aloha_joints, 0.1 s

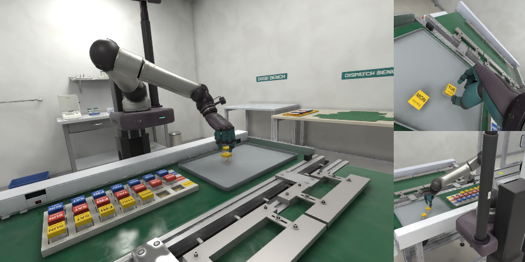R joints 32 71 70 112 -121 60 92, 540 151 64, 0 0 -100, 100 4 0, 21, tips 15 22 125, 15 72 125, 6 43 74, -10 40 66, -22 39 60. Torso joints 751. Base. Camera 1067 -345 286, -80 56 -21, 59 81 -8
[0.556, 1.242, 1.222, 1.961, -2.103, 1.048, 1.614, 0.22, 0.015, 0.022, 0.125, 0.015, 0.072, 0.125, 0.006, 0.043, 0.074, -0.010, 0.040, 0.066, -0.022, 0.039, 0.060, 0.751, 0.000, 0.000, 0.000]

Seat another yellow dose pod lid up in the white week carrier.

[0.531, 1.248, 1.224, 1.956, -2.103, 1.063, 1.627, 0.22, 0.015, 0.022, 0.125, 0.015, 0.072, 0.125, 0.006, 0.043, 0.075, -0.010, 0.040, 0.066, -0.021, 0.039, 0.059, 0.751, 0.000, 0.000, 0.000]
